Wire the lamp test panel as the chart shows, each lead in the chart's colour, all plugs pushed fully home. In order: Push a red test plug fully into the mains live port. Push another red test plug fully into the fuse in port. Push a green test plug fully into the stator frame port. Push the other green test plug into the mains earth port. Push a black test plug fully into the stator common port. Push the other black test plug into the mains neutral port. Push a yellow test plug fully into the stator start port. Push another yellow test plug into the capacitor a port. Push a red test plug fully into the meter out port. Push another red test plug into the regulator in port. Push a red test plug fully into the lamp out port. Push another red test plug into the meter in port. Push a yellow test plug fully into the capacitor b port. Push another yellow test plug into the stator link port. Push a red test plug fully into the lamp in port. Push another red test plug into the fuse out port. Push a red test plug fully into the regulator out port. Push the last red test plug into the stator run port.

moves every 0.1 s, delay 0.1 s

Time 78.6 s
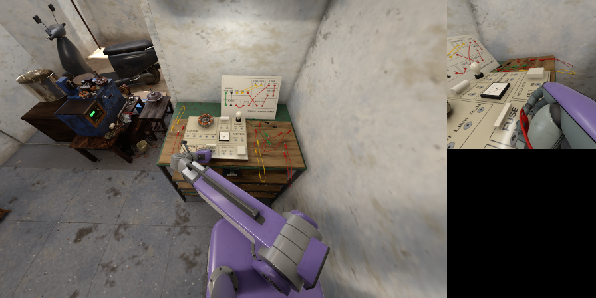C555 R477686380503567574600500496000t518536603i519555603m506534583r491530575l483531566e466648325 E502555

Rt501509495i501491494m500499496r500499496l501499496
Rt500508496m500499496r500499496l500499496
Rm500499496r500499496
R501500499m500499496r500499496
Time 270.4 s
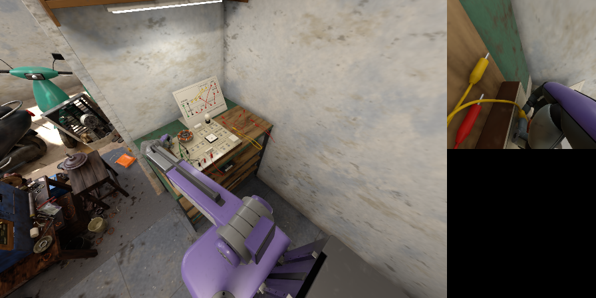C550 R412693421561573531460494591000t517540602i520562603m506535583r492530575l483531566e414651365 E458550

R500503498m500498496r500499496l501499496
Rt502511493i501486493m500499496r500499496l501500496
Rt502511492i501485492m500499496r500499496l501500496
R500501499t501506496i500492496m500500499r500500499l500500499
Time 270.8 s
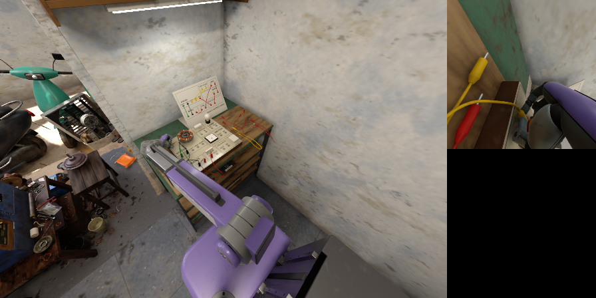C550 R412693421561573531460494591000t517541602i521562603m506533578r492529571l484531561e414650365 E458550

R499499501t500499500i499500500m500500502r500501502l500500502
R499497502i499501500
R500496502t500499501l500500502
Ri500501500
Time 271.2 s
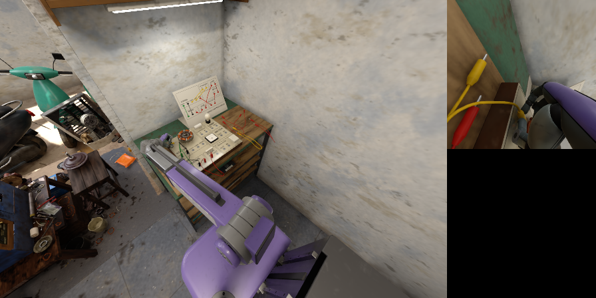C550 R412693422561573531460495591000t517540603i520563604m506532579r492530572l484531562e414650365 E458550

R501499500
R501501500
R501502500t500500499
Rt500501500i498498500m500504507r499501505l499502508
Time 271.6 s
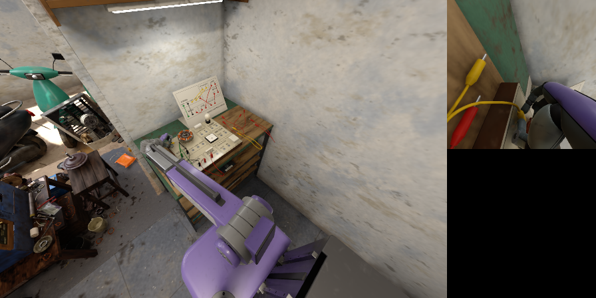C550 R412693422561573531460495591000t517539604i520564604m506532579r492530573l483530563e414650366 E458550

R501500499t500502500i498496500
R501500499i498501501
Rt501500499i500499499
Rt501502498i501496498m500499497r501499496l501500498
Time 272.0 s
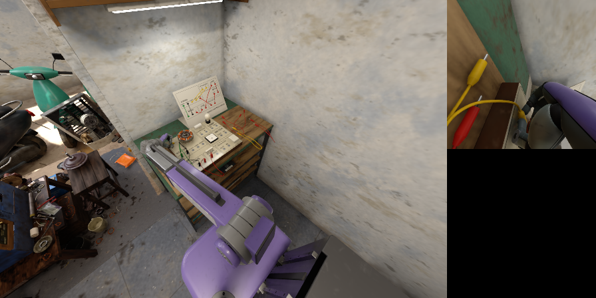C550 R412693421561573531460495591000t517540604i518564605m506536586r491531578l482532569e413650365 E458550

Rt501504497i501493497m500498496l501499496
Rm500498496l502499496
Rt501505497i501494497m500498496r500499496l501499496
Rt501506497i501494497m500498496r500499496l501499496
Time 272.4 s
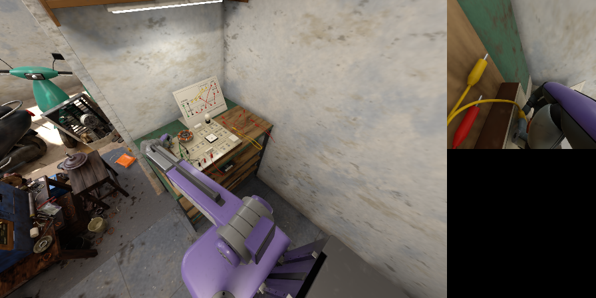C550 R412693421561573531460495591000t517540603i518562604m507535583r492530575l483531566e413650365 E458550

Rm500499496r500499496l501499496
Rm500499496r500499496l501500496
R501500500i501493497m500499496r500499496
R501501500m500499496r500499496l500500498
R501502500m500499496r500499496l500500498
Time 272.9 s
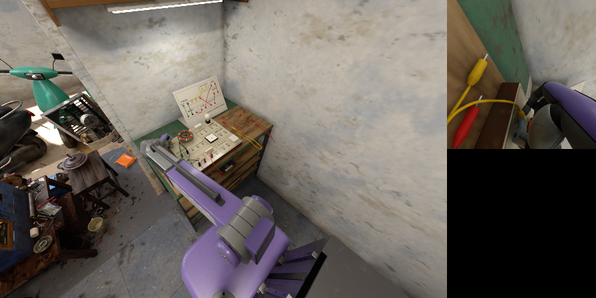C550 R412693421561573531460495591000t517540603i518562604m507533577r492529570l484530560e413650365 E458550

R501503500
Rt501507497m500500497r500500496l500501499
hold
hold
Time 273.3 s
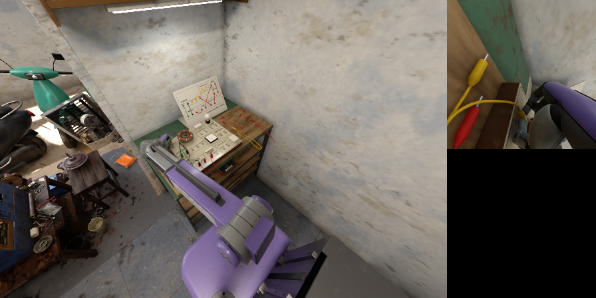C550 R411694422561573531460495591000t517540603i519561604m507532572r492528566l484530557e413651366 E458550

R501497500t502508495i502492496m500501499
R502490499500499502500t502511494i502490495r499501498
R506478494500499504500t502511493i502489494
R511467487499498508500t502512493m500500499
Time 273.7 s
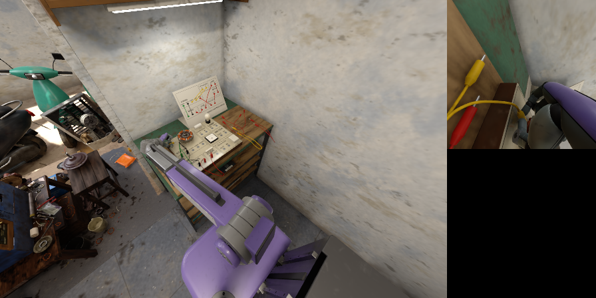C550 R412692421560573531459494591000t517540603i519561604m507533571r492528565l483531556e414649365 E458550

R518460477496497512500r500500498
R524459469492496516500
R528460464489496518500
R530462464487496520500
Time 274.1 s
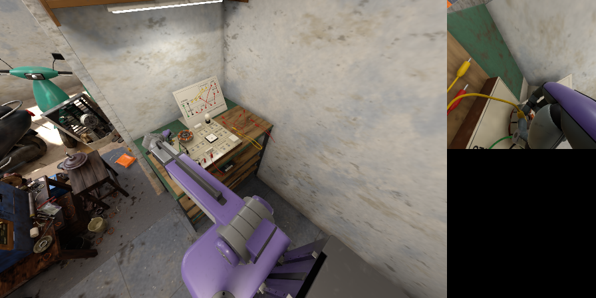C550 R418677411544585528456493590000t517540603i519561603m507533570r492529564l483531556e427634358 E458550

R531464470486497522500
R530469481486498523500
R530475499485500524500
R533481514484501524500
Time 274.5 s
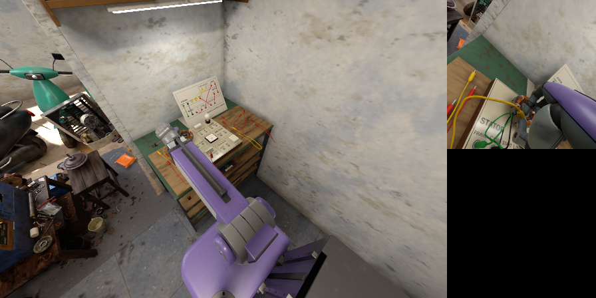C550 R429664400515598512454496589000t517540603i519561603m507533570r492529564l483531556e451617352 E458550

R540488522485502523500
R548494523487504521500
R554500520488506520500
R555506515487506518500
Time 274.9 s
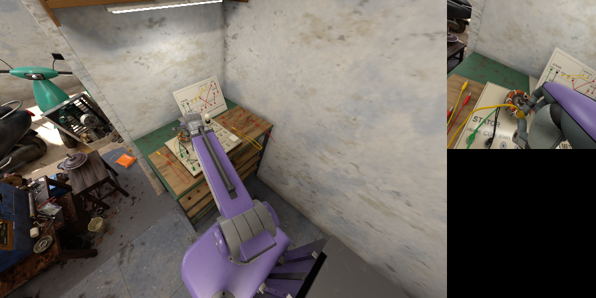C550 R444660408485599492458501591000t517540603i519561603m507533570r492529564l483531556e474613364 E458550

R548514504486503518500
R536522495484500519500
R515527492484496521500
R498527497485493520500
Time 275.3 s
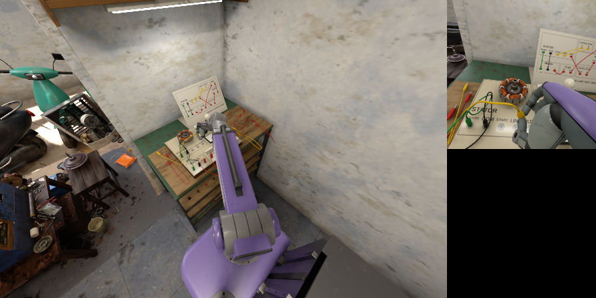C550 R460666408460588474460509591000t517540603i519561603m507533570r492529564l483531556e497619372 E458550

R489528509487492517500
R488528519489493513500
R492526517492495509500
R496521508494497505500
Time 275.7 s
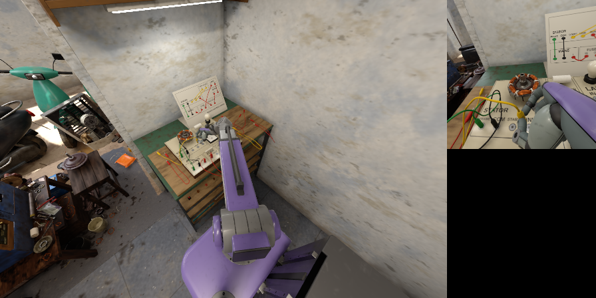C550 R456677412445571455448514584000t517540603i519561603m507533570r492529564l483531556e503635385 E458550

R499512500
hold
hold
hold
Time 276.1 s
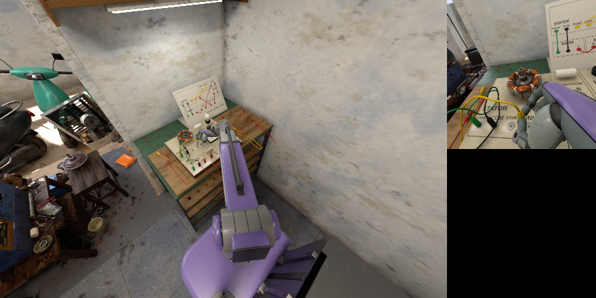C550 R455681412444567451446516583000t517540603i519561603m507533570r492529564l483531556e503642390 E458550

Rt501512491
hold
hold
R499499500
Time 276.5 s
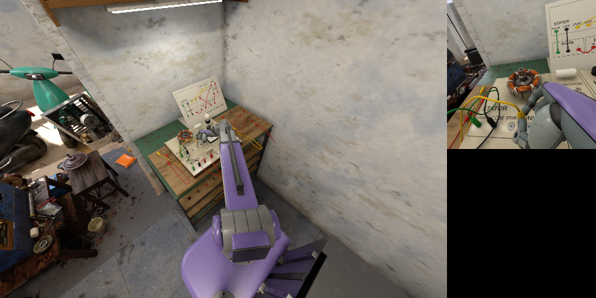C550 R455681412445567451446516583000t516540603i519561604m507533570r492529564l483531556e503641390 E458550

hold
hold
hold
R494501495500500499500
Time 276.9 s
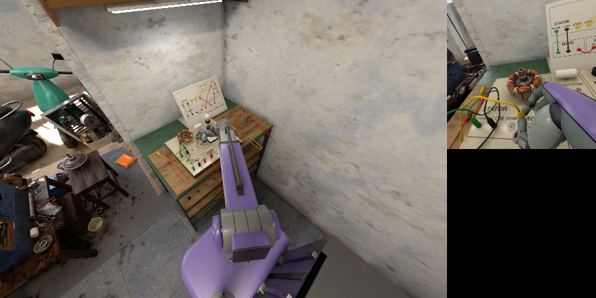C550 R455681412445567451446516583000t516540603i519561604m507533570r492529564l483531556e503641390 E458550

R487503491501500497500
R483505489501499496500
R484506490501499496500
R487507492501500497500
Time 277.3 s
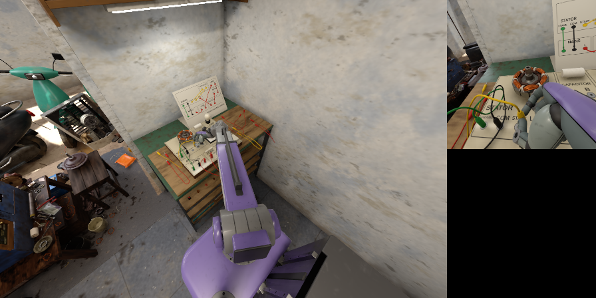C550 R450683409448570451446517582000t516540603i519561604m507533570r492529564l483531556e499641388 E458550

R492507494501500498500
R496506497
R499506499
R500504500
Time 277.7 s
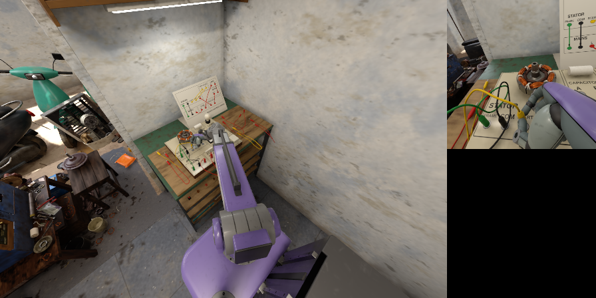C550 R447686407449572452446518583000t516540603i519561604m507533570r492529564l483531556e495642385 E458550

R501503500
R501502500
hold
R500501499
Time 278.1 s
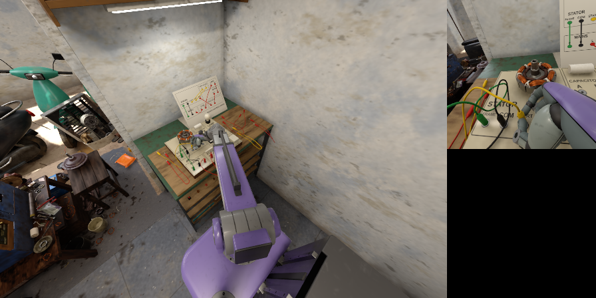C550 R447687407449572452446518583000t516540603i519561604m507533570r492529564l483531556e495644385 E458550

hold
hold
hold
hold
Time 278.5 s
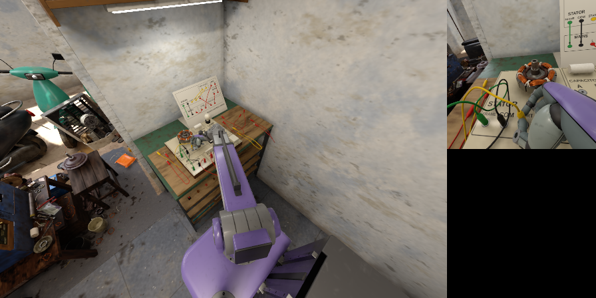C550 R447688407449572452446517583000t516540603i519561604m507533570r492529564l483531556e494644385 E458550

R500501500
hold
R500502500
hold
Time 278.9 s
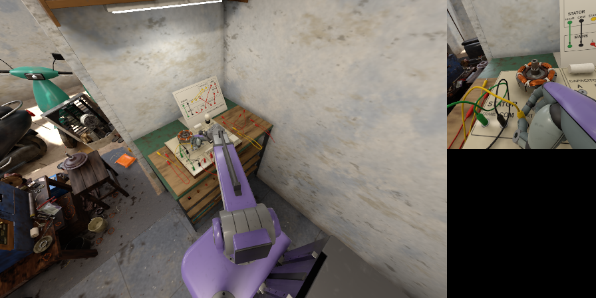C550 R447688408449572452446517583000t517540603i519561603m507533570r492529564l483531556e494644386 E458550

hold
R501502499
hold
hold
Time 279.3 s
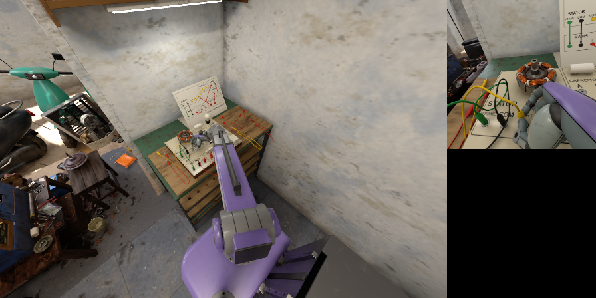C550 R447688408449572452446517583000t517540603i519560603m507533570r492529564l483531556e494644386 E458550

hold
R500499500
R500497500
R500493499
R500491499
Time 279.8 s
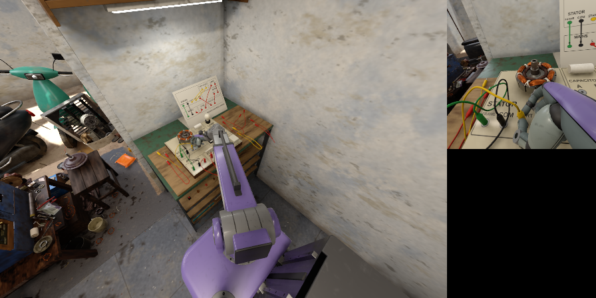C550 R447688408449572452446517583000t516540603i519560603m507533570r492529564l483531556e495644385 E458550

hold
hold
hold
R501500500499500500500
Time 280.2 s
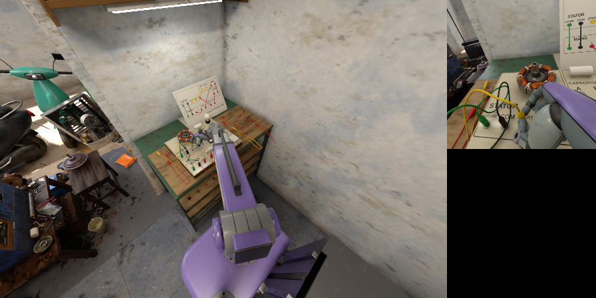C550 R447685407449572452446518583000t516540603i519560603m507533570r492529564l483531556e494642385 E458550

R501500500498500500500i502490496
R500501500498500500500
R500502499498500501500
R500500499498500501500
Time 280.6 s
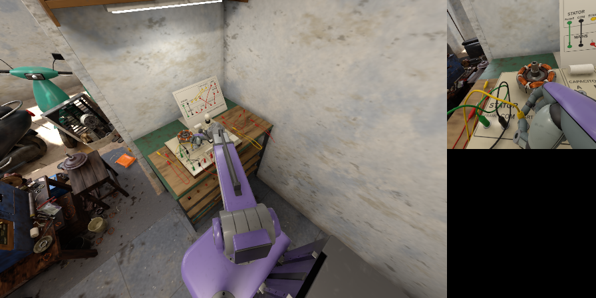C550 R447686407449571450446519582000t516540603i519560604m507533570r492529564l483531556e494642386 E458550

hold
R500499500
R500503499
R500504499
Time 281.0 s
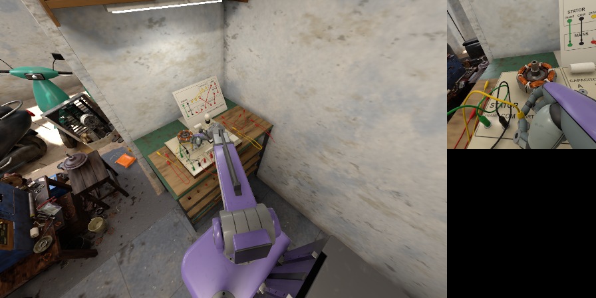C550 R447686407449569449446520582000t516540603i519560604m507533570r492529564l483531556e495643387 E458550

R501503500
R501501500
R501501500
R500501499
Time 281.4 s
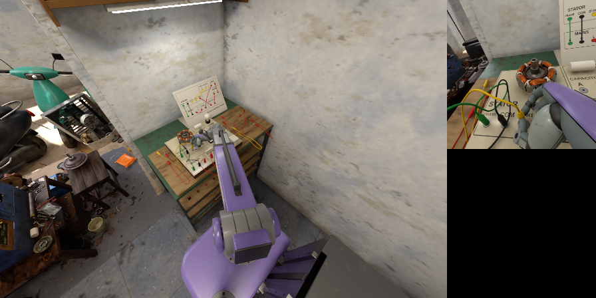C550 R447687407449569449446520582000t516540603i519560604m507533570r492529564l483531556e495644387 E458550

R500501500
hold
hold
hold
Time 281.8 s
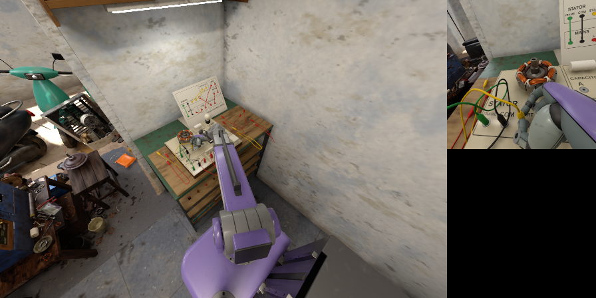C550 R447688407449569449446520582000t516540603i519561604m507533570r492529564l483531556e495645387 E458550

hold
R500500499t503513491
R500501499
hold
hold
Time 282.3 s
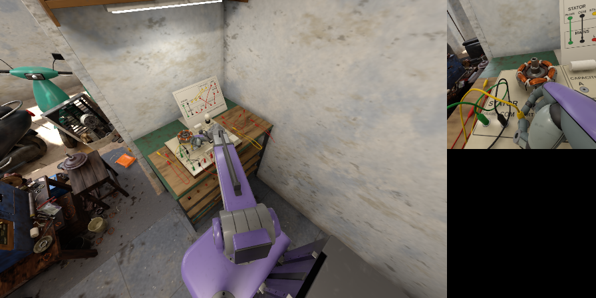C550 R447688407449569449446520582000t516540603i519561604m507533570r492529564l483531556e495645387 E458550

R501500500
hold
hold
R500500499
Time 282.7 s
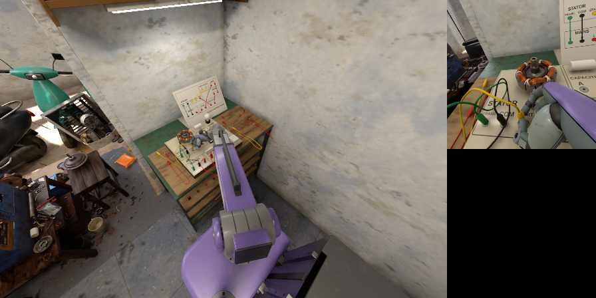C550 R447688407449569449446520582000t516540603i519561604m507533570r492529564l483531556e495645387 E458550

hold
hold
Rt504514489i502489493
R501501499t504515489i502488493
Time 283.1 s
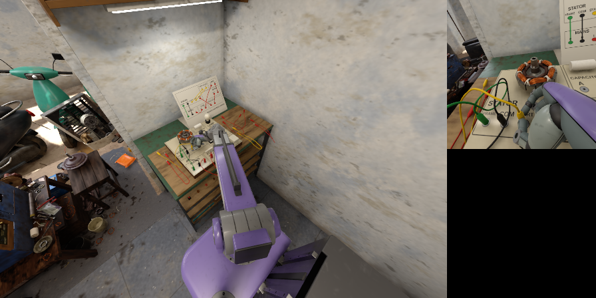C550 R447688407449569449446520582000t516540603i519561604m507533570r492529564l483531556e495645387 E458550

Rt504516488i502487492
hold
R500500500
R500501500
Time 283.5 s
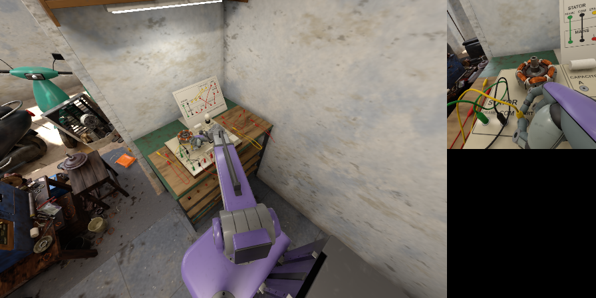C550 R447689407449569449446520582000t517540603i522560604m507533570r492529564l483531556e495645387 E458550

hold
hold
R499501500
hold
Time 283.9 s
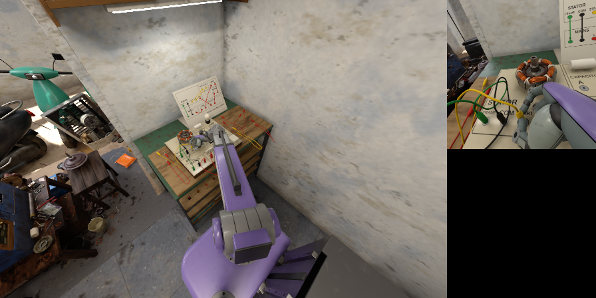C550 R447689407449569449446520582000t517540603i522560604m507533570r492529564l483531556e495646387 E458550

hold
R500502500
hold
hold
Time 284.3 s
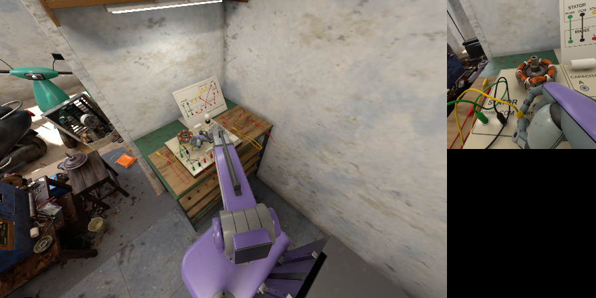C550 R447689407449569449446520582000t518540603i522560604m507533570r492529564l483531556e495646387 E458550

R500502500
hold
hold
R500502500
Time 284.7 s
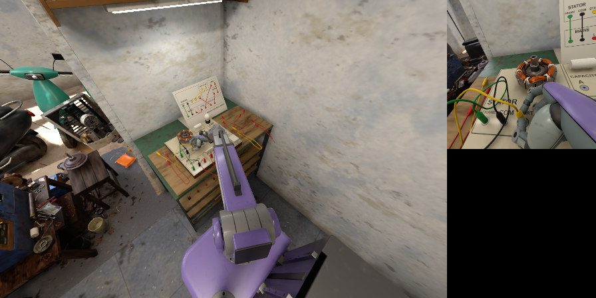C550 R445689406449569450447520582000t518540603i522560604m507533570r492529564l483531556e493645386 E458550

hold
R500503500
hold
R499503500
Rt504517488
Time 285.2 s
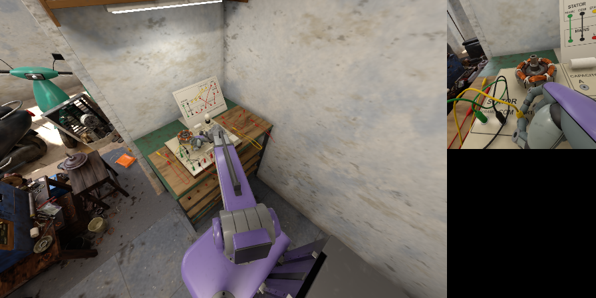C550 R445689406449569450447520582000t518540603i523560604m507533570r492529564l483531556e493646386 E458550

hold
hold
hold
hold
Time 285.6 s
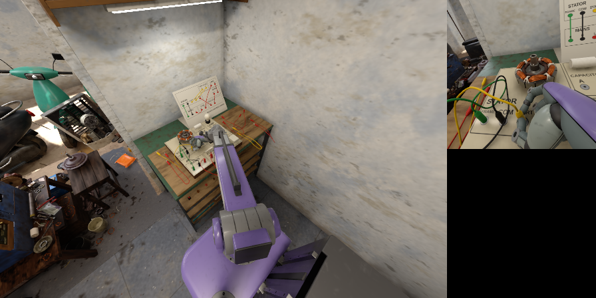C550 R447690407449569449446520582000t518540603i522560604m507533570r492529564l483531556e495647387 E458550

R500499500t502513491i498490495r500500499
Rt501505497i499497498l500500501
Rt500499500i501500500r500500499l500500499
Ri502500500r499500500l501500500
